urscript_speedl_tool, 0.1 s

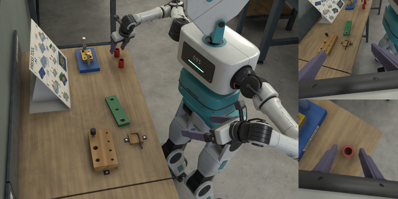R -112 1171 1687, -25 91 34, 80 0 59, 62. L 232 899 856, -53 57 63, 80 8 60, 128. Base. Camera 1220, 4 68 74, 100 -6 0

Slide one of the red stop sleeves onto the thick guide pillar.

speedl(in_tool([-0.006, -0.002, 0.016, 0.00, 0.00, 0.00]), a=5) # right
rq_move(132) # right
speedl(in_tool([0.000, 0.000, 0.000, 0.00, 0.00, 0.00]), a=5) # left
rq_move(0) # left
set_base([0.000, 0.000, 0.00])
